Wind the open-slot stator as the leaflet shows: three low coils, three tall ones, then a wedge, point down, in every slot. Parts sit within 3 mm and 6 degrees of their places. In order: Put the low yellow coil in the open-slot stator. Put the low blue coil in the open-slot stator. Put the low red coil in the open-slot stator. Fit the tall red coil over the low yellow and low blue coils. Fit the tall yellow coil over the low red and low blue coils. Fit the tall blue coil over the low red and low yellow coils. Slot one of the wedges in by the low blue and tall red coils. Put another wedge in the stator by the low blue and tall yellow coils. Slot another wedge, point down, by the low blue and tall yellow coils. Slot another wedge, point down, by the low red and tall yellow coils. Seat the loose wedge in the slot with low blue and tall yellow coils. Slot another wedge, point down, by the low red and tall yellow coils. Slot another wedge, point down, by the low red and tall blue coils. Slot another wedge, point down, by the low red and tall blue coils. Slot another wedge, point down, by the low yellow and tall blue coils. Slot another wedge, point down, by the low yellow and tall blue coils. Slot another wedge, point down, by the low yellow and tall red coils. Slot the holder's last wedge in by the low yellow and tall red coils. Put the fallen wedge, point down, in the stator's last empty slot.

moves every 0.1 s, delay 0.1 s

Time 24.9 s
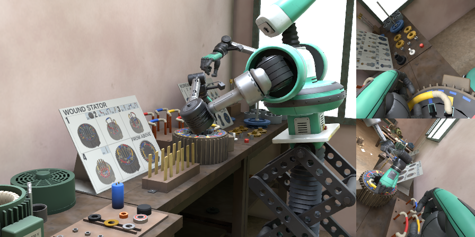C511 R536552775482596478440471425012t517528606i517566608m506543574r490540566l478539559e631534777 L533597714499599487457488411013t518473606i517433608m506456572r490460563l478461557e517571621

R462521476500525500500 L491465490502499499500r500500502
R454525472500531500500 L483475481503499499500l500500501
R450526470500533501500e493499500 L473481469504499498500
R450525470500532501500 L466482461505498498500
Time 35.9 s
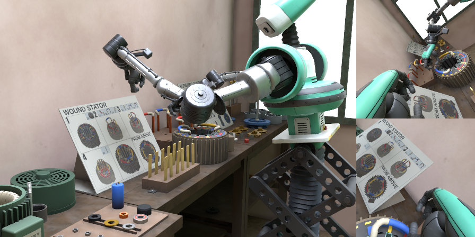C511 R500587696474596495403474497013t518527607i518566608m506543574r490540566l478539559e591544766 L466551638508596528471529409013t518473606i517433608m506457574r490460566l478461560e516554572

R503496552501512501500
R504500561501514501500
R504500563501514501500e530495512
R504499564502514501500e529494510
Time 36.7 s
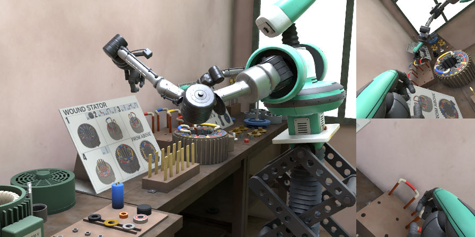C511 R503584743472596508409471530013t518527607i518566608m506543574r490540566l478539560e613541775 L466551638508596528472529409013t518473606i517433608m506457574r490460566l478461560e516554572

R503512545501510501500
R502516529501507500500
R501517515
R500511505
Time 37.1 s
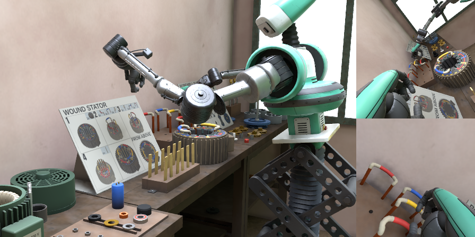C511 R504588762473595513415470543013t518527607i518566608m506543574r490540566l478539560e618541776 L466551638508596528472529409013t518473606i517433608m506457574r490460566l478461560e516554572

R500504501
hold
hold
R499504501
R497510502
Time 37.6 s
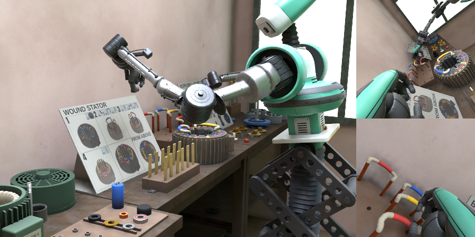C511 R504591763473595514415470543013t518527607i518566608m506543574r490540566l478539560e618542776 L466551638508596528471529409013t518473606i517433608m506457574r490460566l478461560e516554572

R495520503
R493525503
R494522503
R496513502t500503500i500497500
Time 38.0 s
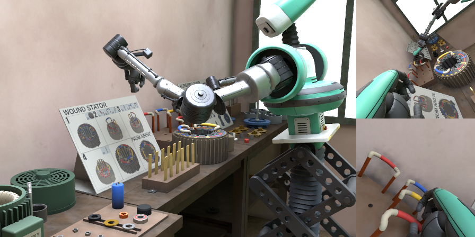C511 R502598764474595514415470543013t518527607i518566608m506543574r490540566l478539560e616545775 L466551638508596528471529409013t518473606i517433608m506457574r490460566l478461560e516554572

R499506501t500505500i500495500
Rt500505500i500495500
Ri501495500
R500500500i501495500
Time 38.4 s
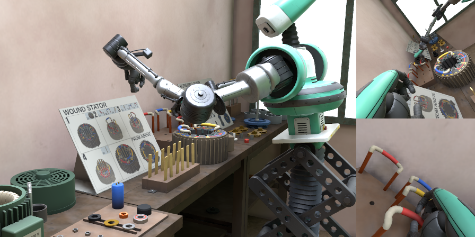C511 R501602765473595514415470543007t518531607i518562608m506543574r490540566l478539560e614547775 L466551638508596528471529409013t518473606i517433608m506457574r490460566l478461560e516554572

Rt500501500i501495500
Rt500502500i500500499
Rt500503500
Rt500505497i501493496m500500499r500500499l501500499
Rt501512493i502485493m500500497r500500497l501500497
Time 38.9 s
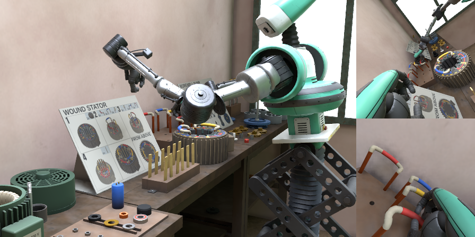C511 R501602765473595514415470543002t518534607i519559608m506544574r490540566l478539560e614547774 L466551638508596528471529409013t518473606i517433608m506457574r490460566l478461560e516554572

Rt502517489i504481489
Rm500500497r500500497l501500497
Rt502518489i500483489m500500497r500500497
R500499500m500500497l500500498
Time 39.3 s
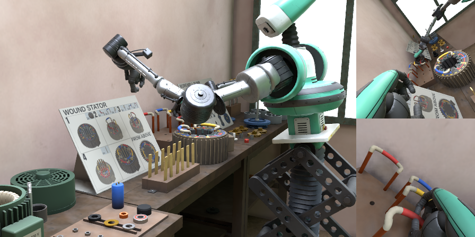C511 R501602765473595514415470543000t517535606i519556608m506544570r490540562l479539556e614547774 L466551638508596528472529409013t518473606i517433608m506457574r490460566l478461560e516554572

R501495500m500500497r500500497l500500498
R501488500
R500471501m500500497r500501497l500501498e502486503
R500455501
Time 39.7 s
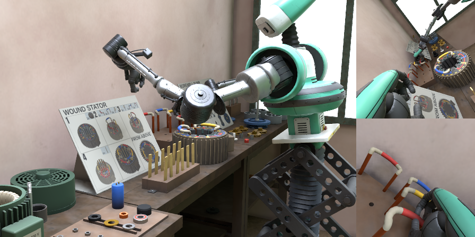C511 R501600765473595514415470543000t517535606i519556608m506544567r490540559l479539554e615547775 L466551638508596528472529409013t518473606i517433608m506457574r490460566l478461560e516554572

R500442500
R500437499500499500500m500501498r500501498l500501498
R501439497500497500500
R503447493500494500500e503480501
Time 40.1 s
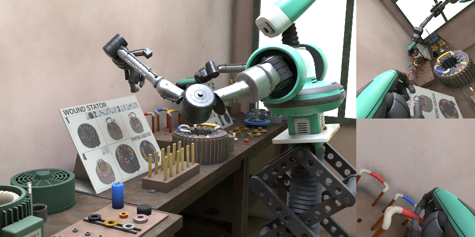C511 R501576765473595514415469543000t517535606i519556608m506544564r490541557l478541552e616539776 L466551638508596528471529409013t518473606i517433608m506457574r490460566l478461560e516554572

R507463483500486500500r499501499l500501500
R511479473499477499500
R516492464499469499500
R518497457499462499500
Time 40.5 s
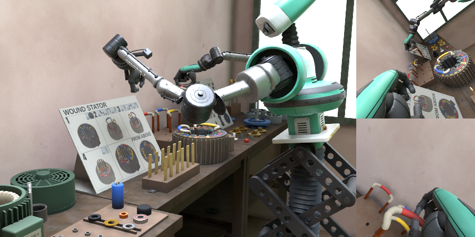C511 R504563757471595507407470522000t517535606i519556608m506545563r490542556l478542551e620533777 L466551638508596528472529409013t518473606i517433608m506457574r490460566l478461560e516554572

R519500453499458500500
R519499451499457500500
R518500451499458499500
R518499451498458499500
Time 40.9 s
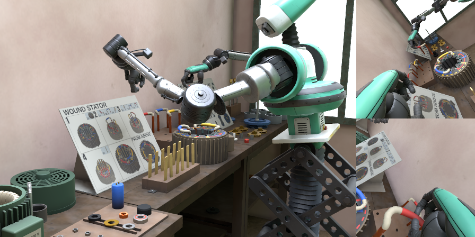C511 R512563737472596490410471467000t517535606i519556608m506545563r489542556l478542551e626534777 L466551638508596528471529409013t518473606i517433608m506457574r490460566l478461560e516554572

R518500450498457499500e478507498
R517500450499457499500e468507496
R517499450499457499500e462507494
R518500450499457498500
